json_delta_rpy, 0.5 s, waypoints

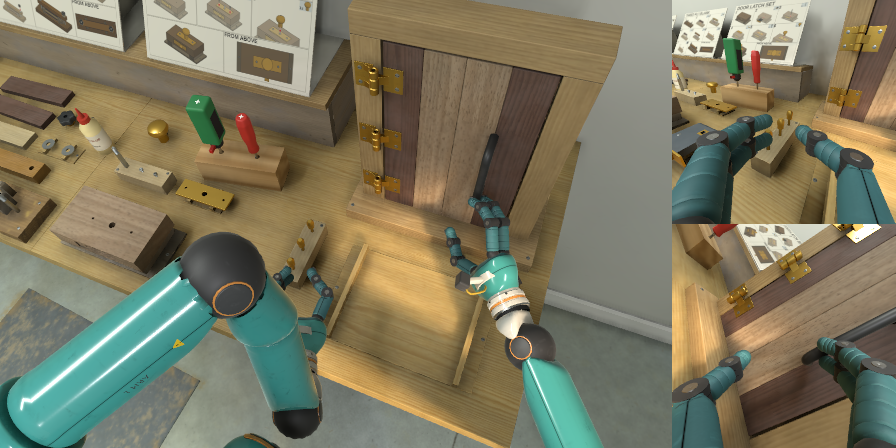R 645 -151 967, 78 63 2, 27 -37 89, 74, tips 0 -46 146, 12 44 146, -12 47 147. L 461 90 931, 90 42 -12, 42 -91 1, 25, tips 0 21 146, 12 -21 147, -12 -20 147. Base. Camera 179 -178 1714, 44 27 -86, 38 -92 -10

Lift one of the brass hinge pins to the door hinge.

{"right": {"position": {"x": 3.8, "y": -0.5, "z": -6.6}, "rotation": {"roll": 0.2, "pitch": 1.5, "yaw": 0.1}, "grip": 0.47, "index": {"index_x": 0.0, "index_y": 34.1, "index_z": -5.1}, "middle": {"middle_x": 0.0, "middle_y": -42.6, "middle_z": -10.1}}, "left": {"position": {"x": 10.4, "y": 30.0, "z": -39.3}, "rotation": {"roll": 0.1, "pitch": -0.2, "yaw": 2.1}, "grip": 0.19, "thumb": {"thumb_x": 0.0, "thumb_y": -0.2, "thumb_z": 0.2}, "index": {"index_x": 0.0, "index_y": 0.0, "index_z": 0.1}, "middle": {"middle_x": 0.0, "middle_y": -0.6, "middle_z": -0.5}}, "base": {"forward": 0.1, "left": -0.1, "turn_left": 0.0}}
